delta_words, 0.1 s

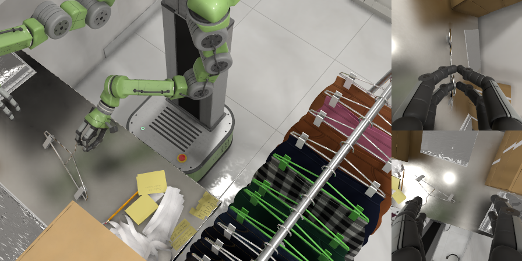R -640 1551 869, 4 99 -15, -93 9 36, 126, tips 18 -74 147, 18 74 147, -18 74 147, -18 -74 147. L -384 1768 833, -51 61 -61, -54 -78 -33, 0, tips 18 6 147, 18 -6 147, -18 -7 146, -18 6 146. Camera 1905, 1 89 45, 100 -1 0

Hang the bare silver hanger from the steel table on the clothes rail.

R right 0 tipaway 0 L right 14 up 52 near 24 tipnear 3 tipright 7t500496498i500505498m500503498r500497499
